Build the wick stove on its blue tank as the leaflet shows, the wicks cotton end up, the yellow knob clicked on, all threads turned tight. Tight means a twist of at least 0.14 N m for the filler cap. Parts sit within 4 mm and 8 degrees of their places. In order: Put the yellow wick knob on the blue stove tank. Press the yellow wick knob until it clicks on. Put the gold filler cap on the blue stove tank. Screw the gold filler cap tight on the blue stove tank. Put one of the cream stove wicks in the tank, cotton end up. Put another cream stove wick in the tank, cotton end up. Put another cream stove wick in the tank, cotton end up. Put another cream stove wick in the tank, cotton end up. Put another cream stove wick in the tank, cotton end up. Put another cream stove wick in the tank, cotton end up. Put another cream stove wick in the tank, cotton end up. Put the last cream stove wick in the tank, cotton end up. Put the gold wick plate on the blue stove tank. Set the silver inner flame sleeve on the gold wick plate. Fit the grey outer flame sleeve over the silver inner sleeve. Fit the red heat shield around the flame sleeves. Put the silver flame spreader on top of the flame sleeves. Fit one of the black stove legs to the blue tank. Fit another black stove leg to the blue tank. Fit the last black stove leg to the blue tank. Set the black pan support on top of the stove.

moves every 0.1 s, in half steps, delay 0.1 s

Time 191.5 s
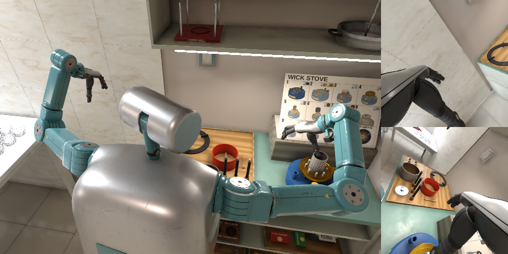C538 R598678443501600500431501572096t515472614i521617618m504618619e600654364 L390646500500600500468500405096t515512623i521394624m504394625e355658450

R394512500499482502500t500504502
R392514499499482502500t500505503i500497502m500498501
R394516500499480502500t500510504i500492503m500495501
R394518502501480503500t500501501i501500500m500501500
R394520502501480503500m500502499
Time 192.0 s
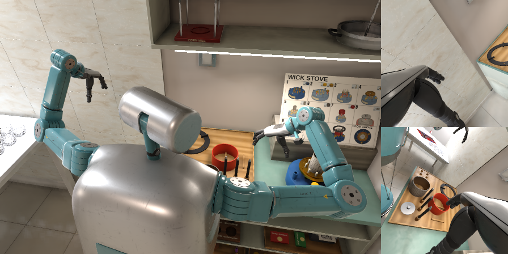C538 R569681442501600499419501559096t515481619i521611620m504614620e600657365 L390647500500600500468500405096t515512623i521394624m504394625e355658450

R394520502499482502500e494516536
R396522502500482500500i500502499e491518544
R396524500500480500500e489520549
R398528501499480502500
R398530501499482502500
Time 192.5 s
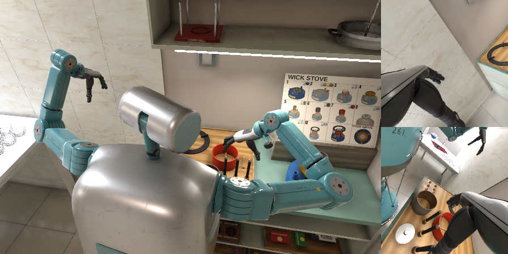C538 R541688442501600500410501543096t515478618i522616618m504617619e598662376 L390647500500600500468500405096t515512623i521394624m504394625e355658449

R401536500501482503500
R403544498502480501500
R411556499500480500500
R422564501500482500500
R447564501501486503500
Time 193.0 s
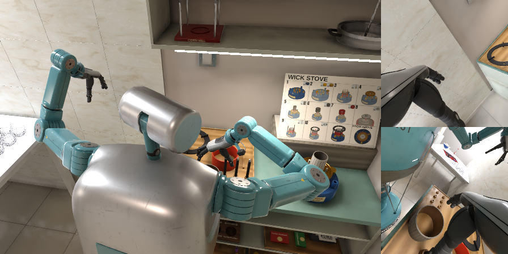C538 R516700442501600499404501527096t515478618i521616618m504617619e590671392 L390647500500600500468500405096t515512623i521394624m504394625e355658449

R473556499501488503500
R490534499
hold
R500502500
hold
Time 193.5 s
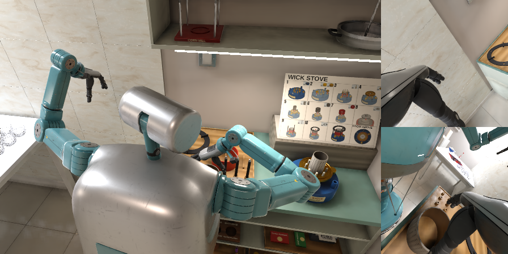C538 R510709442500600500402500520096t515478618i521616618m504617619e586678395 L390647500500600500468500405096t515512623i521394624m504394625e355658449

R502502501t500503501i500497502m500498502
R500514500i500497501m500499500
R501528498t500511504i499492503m500497501
R501534498t500501500i500498501m500499500
R501532498t500507502i500494502m500496501
R500518500t500514504i500490504m500494502
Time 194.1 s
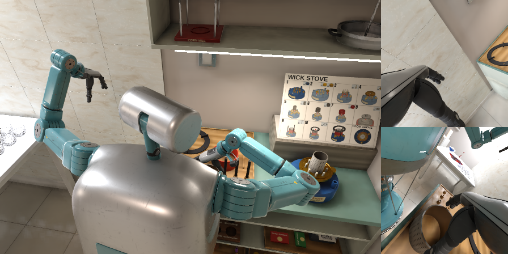C538 R510714442500600500402500520096t515485620i521610621m504614620e586680393 L390647500500600500468500405096t515512623i521394624m504394625e355658449

Rt500520505i499486504m500492502
Rt500492498i500506498m500502501
R500502500t500488496i500509497
Rt500490497i500507498m500503501
Rt500497499m500494503
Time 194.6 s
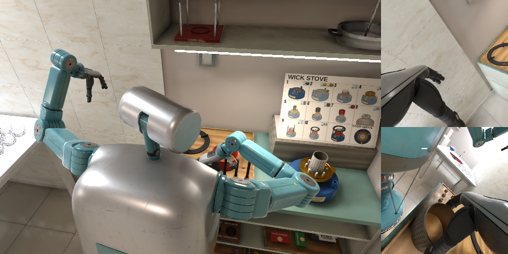C538 R510717442500600500402500520096t515485621i521610621m504612622e586681392 L390647500500600500468500405096t515512623i521394624m504394625e355658449

Ri500499500m500488503
Ri500499500m500488502
Rm500490501
Rt500508503i500494503m500498501
Rt500517504i500488504m500497501
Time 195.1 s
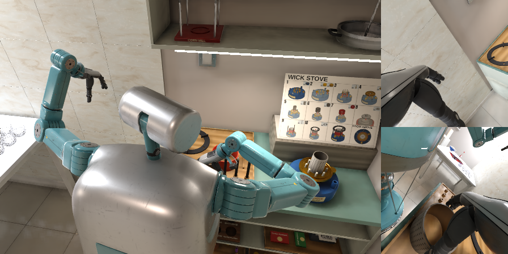C538 R510717442500600500402500520096t515482620i521612621m504600625e586681392 L390647500500600500468500405096t515512623i521394624m504394625e355658449

Rt500524505i500484505m500495501
Rt500519504i500488503m500492501
Rt500521505i499485505m500484500
Ri499486504
hold
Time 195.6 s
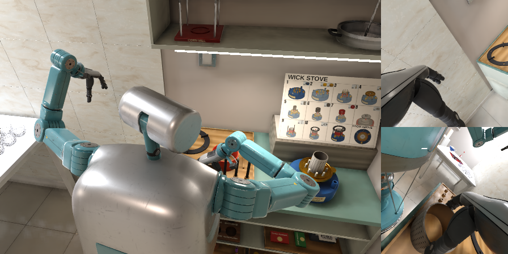C538 R510716442500600500402500520096t515489623i521603625m504602626e586681392 L390647500500600500468500405096t515512623i521394624m504394625e355658449

R502498501
R503472499500502500500
R503440497500506500500e512468508
R507410492500510500500
R511394487500514500500
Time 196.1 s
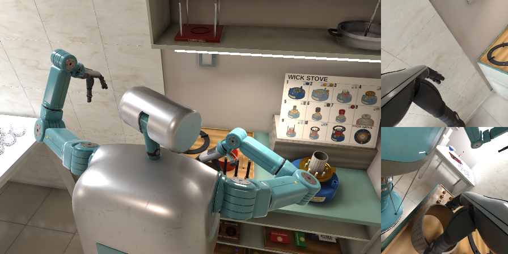C538 R511710442501600500403501522096t515486623i521602625m503600626e587678394 L390647500500600500468500405096t515512623i521394624m504394625e355658450

R520390479500516500500
R531394472500516500500
R544404464499516502500t499524505i499488503m502487500
R555412457499516502500
R567422453500516500500
